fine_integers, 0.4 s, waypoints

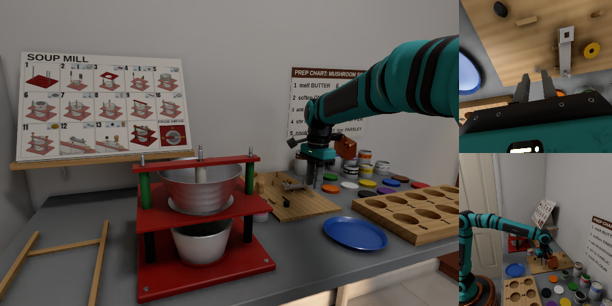R 742 -137 57, 0 1 -100, 99 17 0, 24. Base. Camera 65 265 353, 95 -18 -26, -18 -98 1
74160,-13738,5750,-20185,-23989,-38,2424,0,0,0

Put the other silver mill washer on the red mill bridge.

74512,-13941,2179,-20222,-24036,11,2424,6,19,-1
